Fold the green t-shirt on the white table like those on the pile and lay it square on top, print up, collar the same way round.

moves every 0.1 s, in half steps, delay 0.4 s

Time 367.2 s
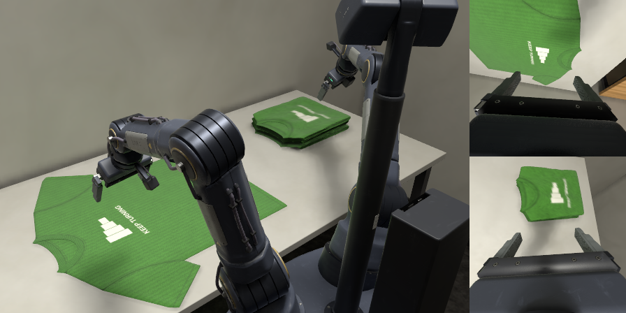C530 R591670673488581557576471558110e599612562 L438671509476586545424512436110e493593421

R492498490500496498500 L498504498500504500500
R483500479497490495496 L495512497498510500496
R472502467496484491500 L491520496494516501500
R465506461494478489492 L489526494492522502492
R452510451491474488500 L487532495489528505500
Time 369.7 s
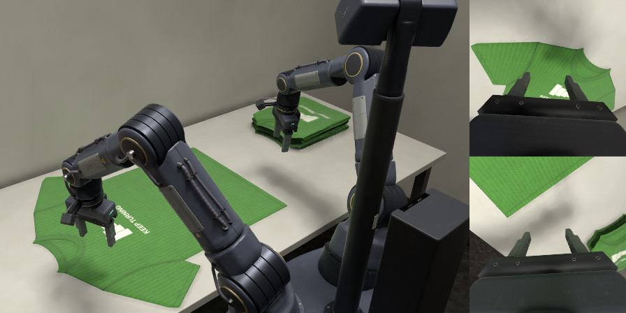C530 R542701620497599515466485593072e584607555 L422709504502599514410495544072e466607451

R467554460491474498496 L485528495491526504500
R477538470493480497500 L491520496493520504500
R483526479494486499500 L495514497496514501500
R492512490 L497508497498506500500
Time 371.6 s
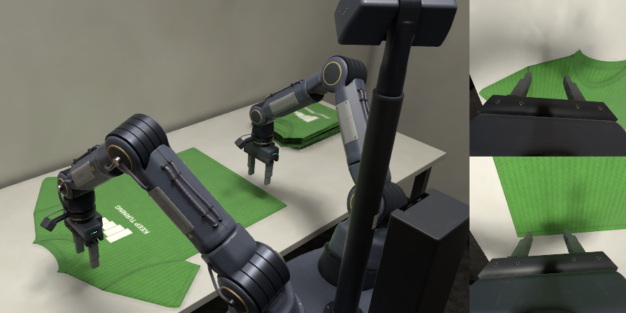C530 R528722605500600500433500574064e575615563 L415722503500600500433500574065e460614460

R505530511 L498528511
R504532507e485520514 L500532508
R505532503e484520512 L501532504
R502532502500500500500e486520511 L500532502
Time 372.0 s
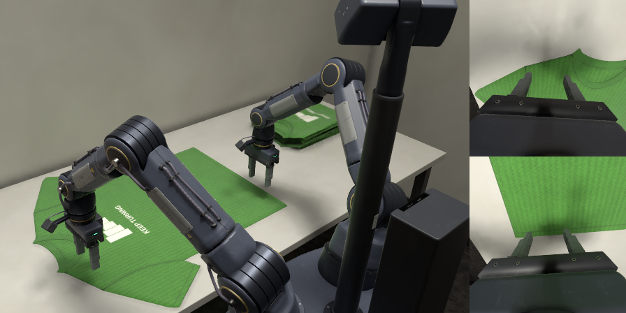C530 R529726607500600500433500574064e574617565 L415726505500600500433500574065e458617462

R502532500 L500532500
R500528500 L502528500
R502524498 L502522500
R502518498 L502518498
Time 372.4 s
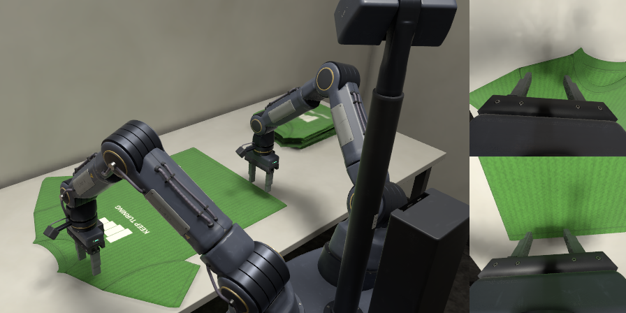C530 R529732608500600500433500574064e572621567 L415732506500600500433500574065e456621465

R502512498 L500512498
hold
L502500500500500500497
hold
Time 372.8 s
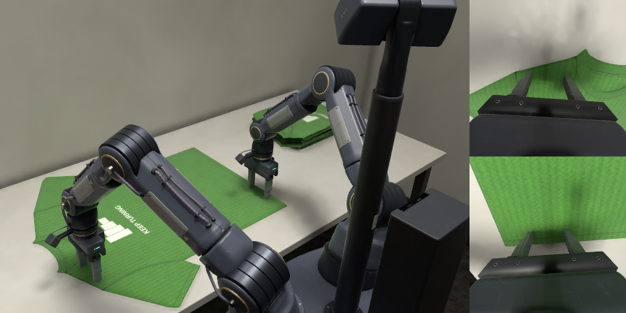C530 R529738608500600500433500574064e570624569 L415738506500600500433500574065e454624467

hold
R502500500 L502500498500500500496
L502500498500500500509
hold
hold
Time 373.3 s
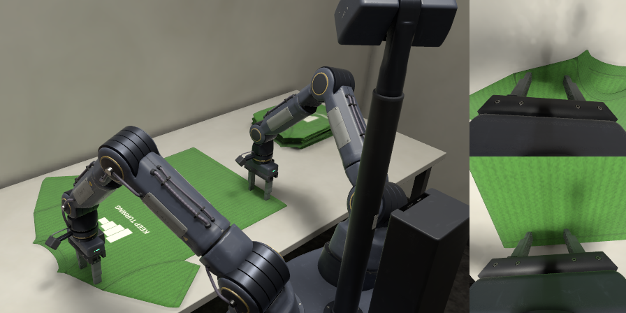C530 R529738608500600500433500574064e570624569 L415738507500600500433500574065e454624467

R502502498 L502502500
R500504498 L502506500500500500497
R502504500
hold
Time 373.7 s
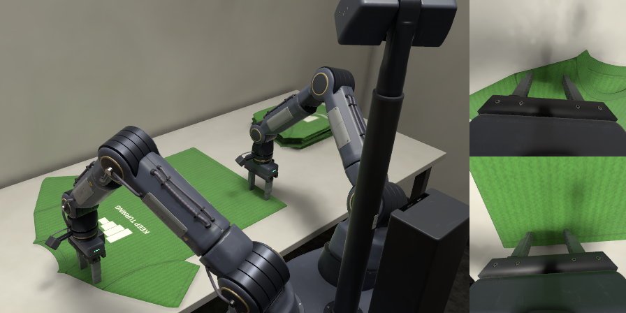C530 R529738608500600500433500574064e570625569 L415738506500600500433500574064e454624467

hold
hold
hold
hold
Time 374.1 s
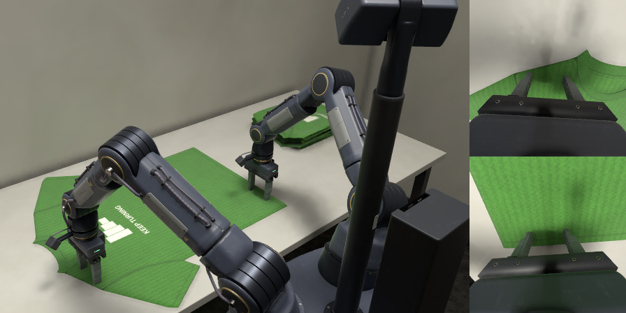C530 R529739608500600500433500574064e570625569 L415739507500600500433500574061e454625467

R502504498500500500492 L502504498498500500493
hold
hold
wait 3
R502504500500500500492 L503504497500500498492
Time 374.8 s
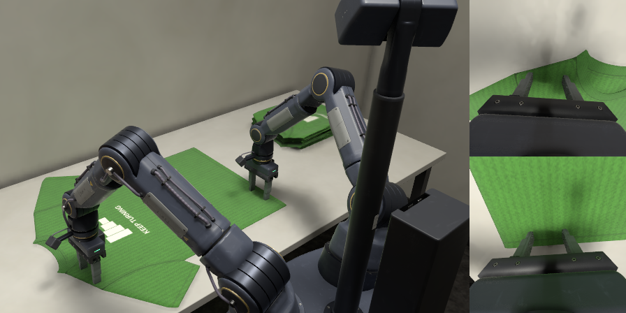C530 R529739608500600500433500574056e570625569 L415739507500600500433500574054e454625467

hold
R502504498500500500497
hold
R502504498500500500494 L502504498500500500492
hold
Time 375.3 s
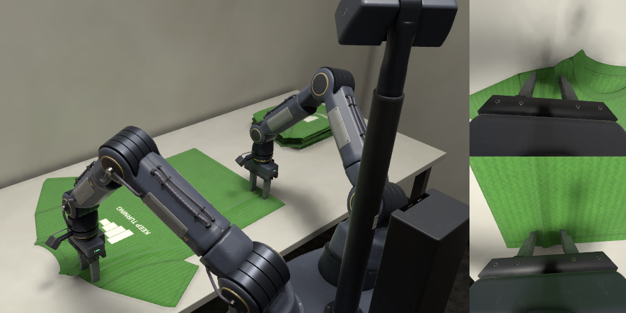C530 R529739608500600500433500574049e570625569 L415738507500600500433500574047e454625467

hold
hold
R502504498500500500492 L502504498498500500492
hold
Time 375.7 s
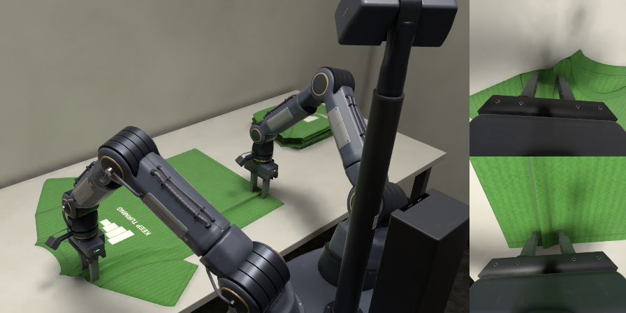C530 R529739608500600500433500574040e570625569 L415739507500600500433500574039e454625467

R502504498500500500497
hold
R502504498500500500494 L503504497500500498492
hold
L502506498500500500497
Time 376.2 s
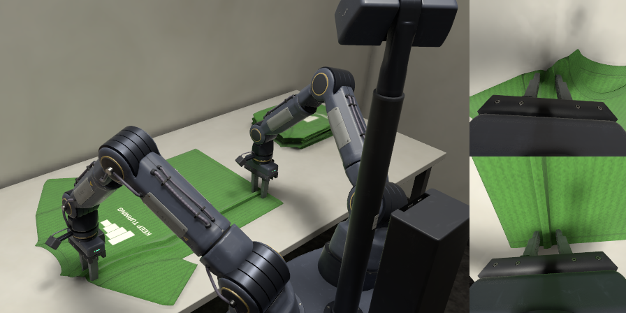C530 R529739608500600500433500574030e570625569 L415738507500600500433500574032e454625467

hold
R502504498500500500490 L503504495500500500494
hold
hold
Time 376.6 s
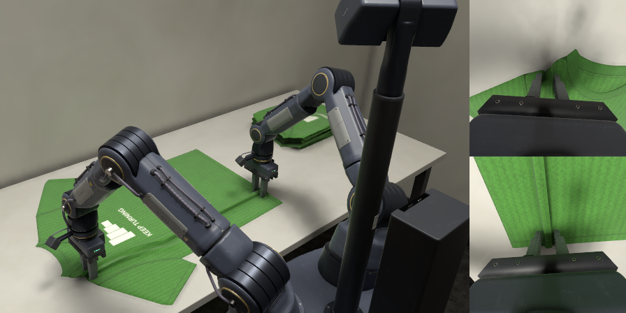C530 R529739608500600500433500574025e570625569 L415739507500600500433500574021e454625467

hold
R502504500500500500493 L502504498498500498493
hold
hold
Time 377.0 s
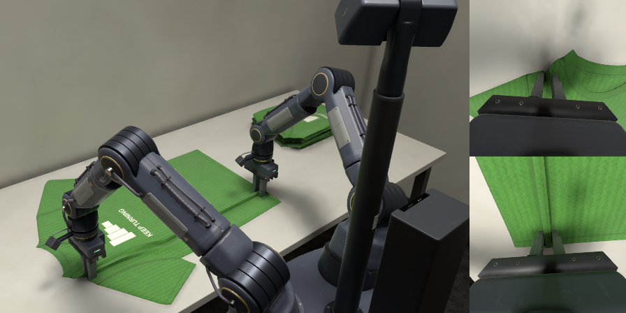C530 R529739608500600500433500574016e570625569 L415739507500600501433499574016e454624467

hold
R502504498500500500495
R502504498500500500495
hold
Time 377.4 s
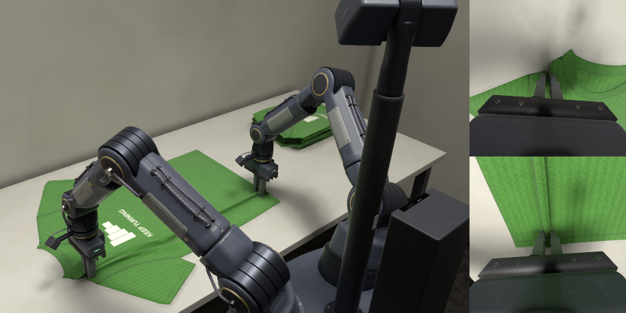C530 R529739608500600500433500574010e570625569 L415738507500600500433500574008e454625467

hold
hold
R502504498500500500490
hold
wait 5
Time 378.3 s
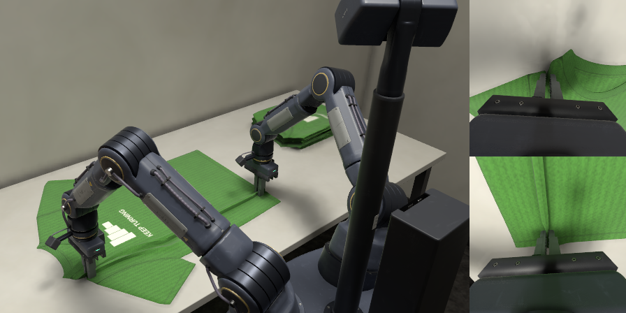C530 R529739608500600500433500574005e570625569 L415738507500600500433500574008e454625467

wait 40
R502498500 L502500498
R500492500 L500492498
R500482500 L500482500
R498470500 L498470502500500502495
R498460502 L498460502
R499456504 L496456501
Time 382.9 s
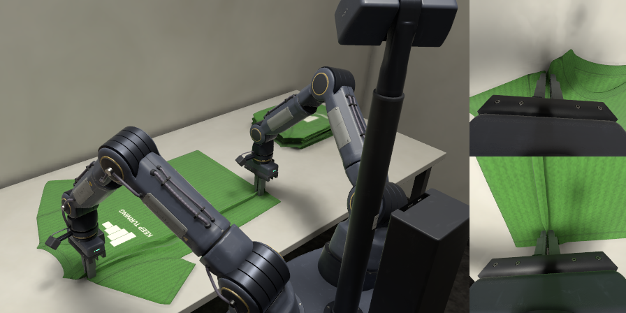C530 R529738608500600500433500574004e570624569 L415738507501600500433501574008e454624467

R498460502 L497460503
R498464502 L498466502
R500472502 L500474500
R500482502 L498482500
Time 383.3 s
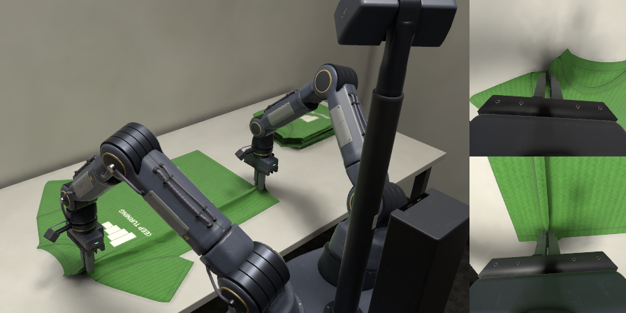C530 R529731609500600500433500574004e572621567 L414731507500600500433500574008e456621465

R500490500 L500490500
hold
L502498498
hold
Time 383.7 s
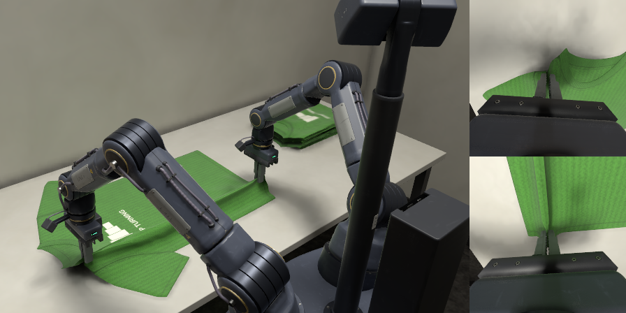C530 R528725609500600500433500574004e573619565 L413726508500600500433500574006e457619464

hold
hold
L502500498
hold
hold
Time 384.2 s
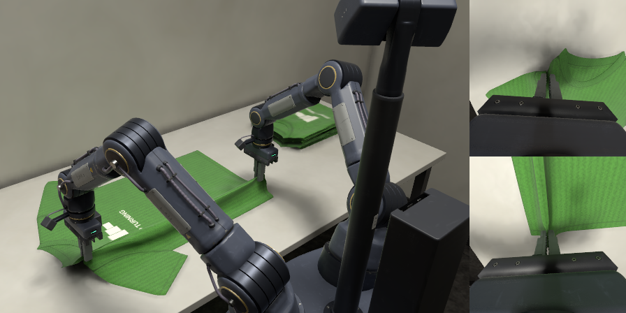C530 R528725609500600500433500574004e573619565 L413725508500600500433500574006e457618464

L500500498
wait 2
L502498498
hold
R502494500 L502494498
R500488500 L500488500
R498478502 L498478502
R497470505 L495470505
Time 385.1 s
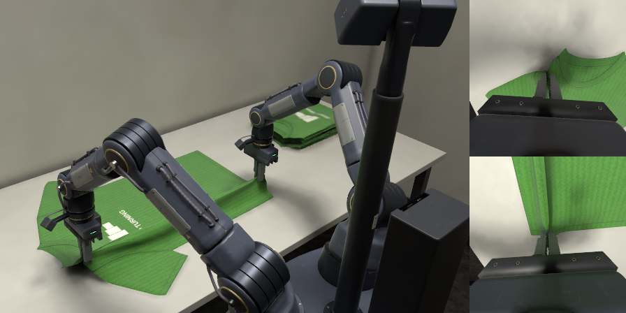C530 R528725609500600500433500574004e573619565 L413726508500600500433500574006e457619464

R495462507 L493460506
R494454510 L492452508
R492448510 L492448510
R490446512 L490448510
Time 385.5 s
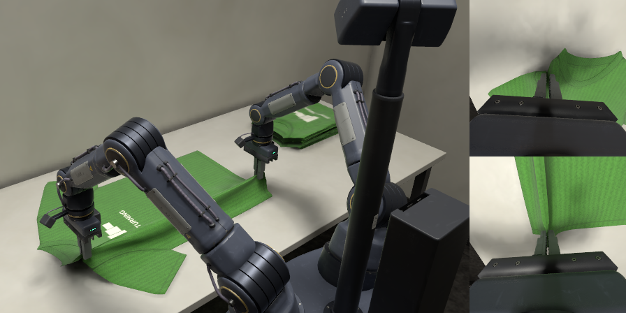C530 R528721610500600500433500574004e574617565 L413721508500600500433500574006e458618463

R490448512 L490448510
R490448512 L488448511
R490448512 L488448513
R488448513 L487448513
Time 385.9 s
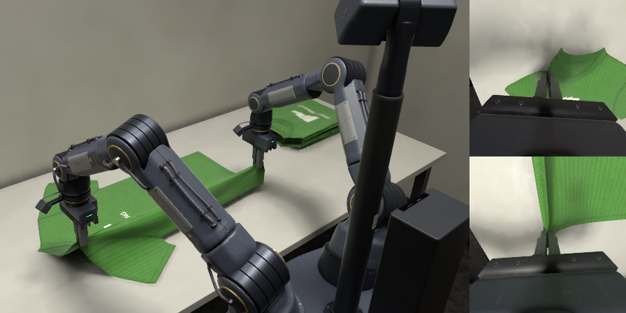C530 R526712612500600500433500574004e574615563 L411712510500600500433500574006e460615462

R489450515 L487450515
R487450515502500502500 L487452515502502502500
R487450517 L487452515
R485452518505500503500 L485450516505500503500
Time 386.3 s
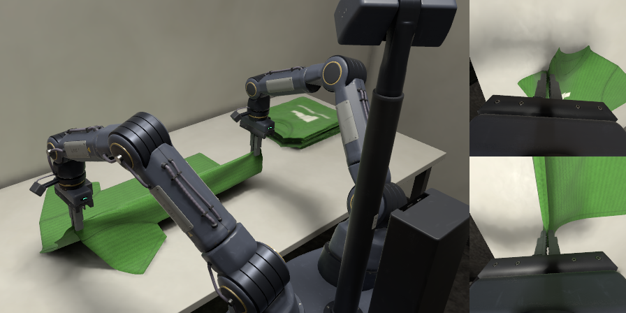C530 R523701615500600500433500574004e574614562 L408702513500600500433500574006e461614462

R485454518505500503500 L485452518
R483452518505498503500 L483450518503500505500
R484450520505500503500 L482452518503500505500
R484454520503500503500 L482454518505500503500
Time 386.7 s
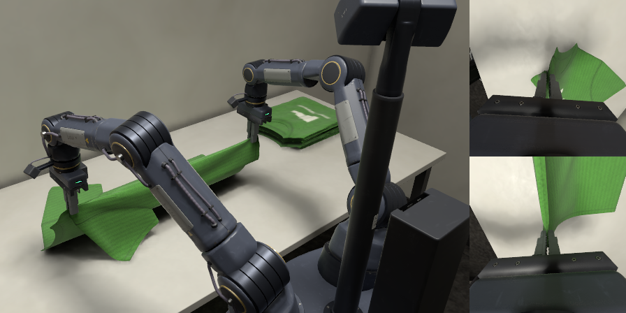C530 R520692619498600502433498574004e573614561 L405692517499600502433498574006e461615463

R483456518503500503500 L483458518505500503500
R485462516503500503500 L485462518
R488470513 L490468512
R492478510502500502500 L492476510502500502500
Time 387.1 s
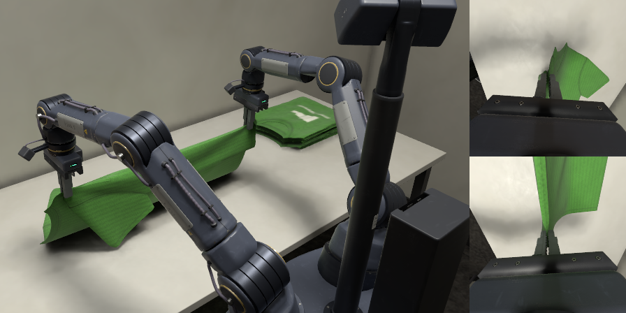C530 R517682623496600504433494574004e571615562 L401682521496600504433494574006e461616465

R495486505 L495486505
hold
hold
hold
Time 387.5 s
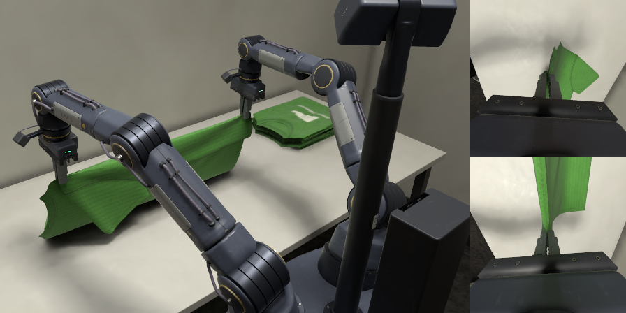C530 R513676626494600506433492574004e568618563 L398676524495600506433492574006e460618468

hold
hold
hold
hold
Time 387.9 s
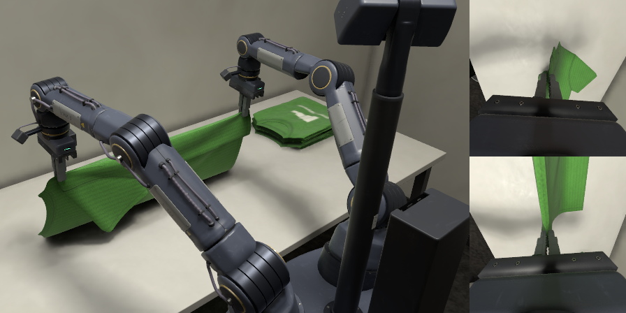C530 R513675626494600506433492574004e567618563 L398676524495600506433492574006e460618468

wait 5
R503504497 L503504497
R503512497 L505510495
R505520497 L507518492
R507526494 L506524490
R510530490502500502500 L510530488500500502500
R513532487 L515532484
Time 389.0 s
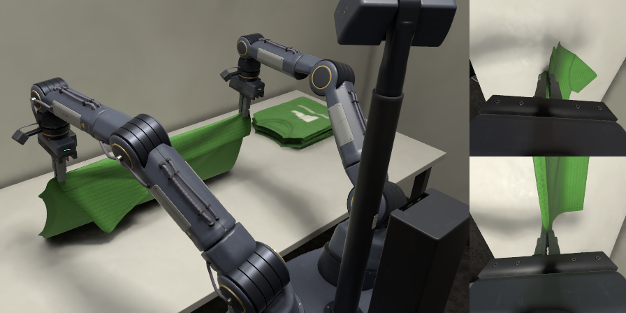C530 R513676626494600506433492574004e568618563 L398677524495600506433492574006e460618467

R518530482505500503500 L520532479503500503500
R520528477 L521528475e516476478
R523524473503500503500 L523524473505500503500
R526524470503500503500 L526524470505500503500
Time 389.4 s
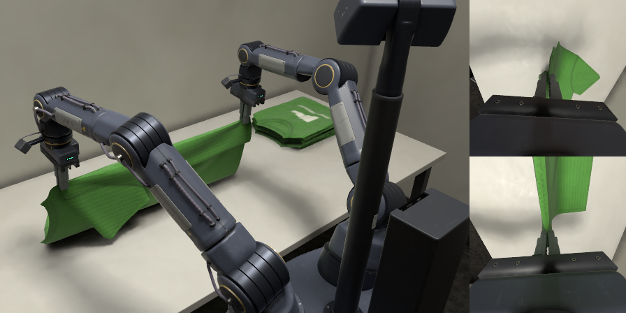C530 R515684624494600507433491574004e571616562 L401684522494600507433491574006e461616465

R530522469505500503500 L528522467505500503500
R530520467505500503500 L528522467503500503500
R530522467505500503500 L528522467503500503500
R528522469503500503500 L528522469503500503500
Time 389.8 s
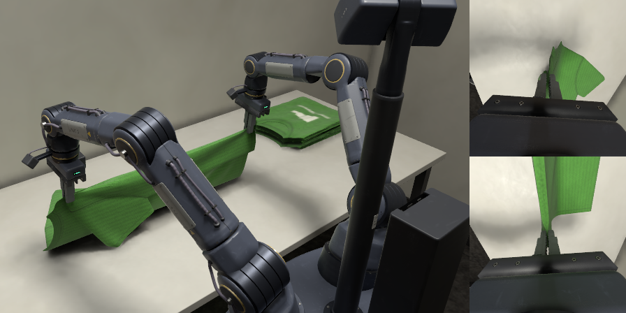C530 R520689619491599510434487574004e577611559 L405689516492599510433487573006e464610459

R526524470503500503500 L526522470503500503500
R526524470505500503500 L524524470505500503500
R527526472505500503500 L525524472505500505500
R525524472505500505500 L525526472505500505500
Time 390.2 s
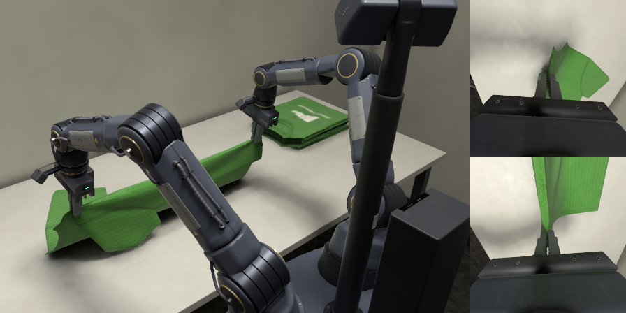C530 R526694613489599512434484573004e583606555 L411694510489599512434484573006e468606453

R525526474 L525526472
R525524472503500503500 L523524473503500503500
R523526474505500503500 L523526473505500503500
R523526473505500505500 L525526472505500505500
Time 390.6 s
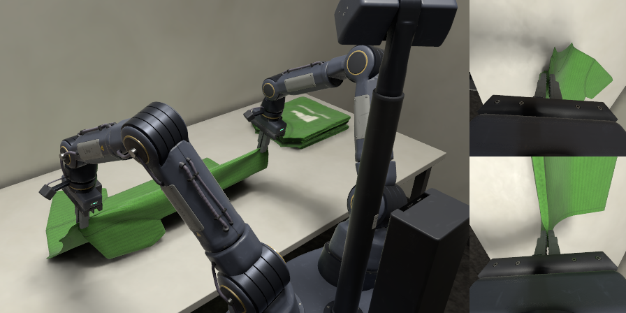C530 R530699608487598515434480573004e587603551 L415699505487598515434480573006e471603448

R525526472505500505500 L524526470505500505500
R525526474505500503500 L525526472
R525526474505500503500 L523526473505500503500
R523528473505500503500 L523528474505500505500
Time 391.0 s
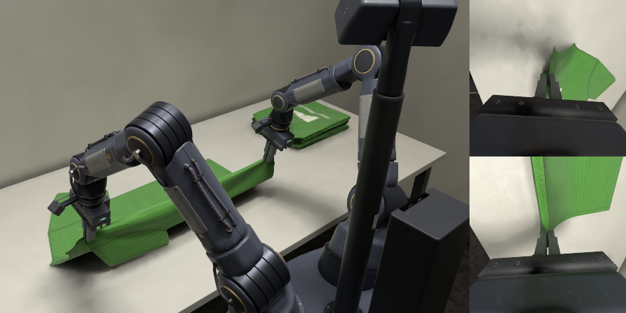C530 R534705603484597518435476572004e591602549 L420705500484597518435476572006e472601444

R523526473505500505500 L523526473505500505500
R523528474 L523526473503500503500
R525528474503500503500 L523528473503500503500
R525528474505500503500 L523530474505500503500
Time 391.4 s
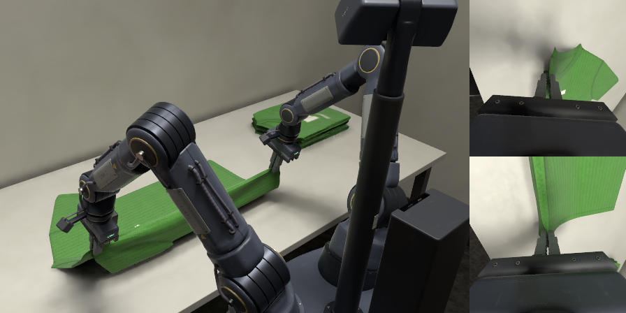C530 R540711597481596521436471571004e593600547 L425711494481596521436472571006e474600441

R523528474505500505500 L523528474505500505500
R521528473505500505500 L523528474505500505500
R521530475505500503500 L523530474505500505500
R521530475505500503500 L521530475
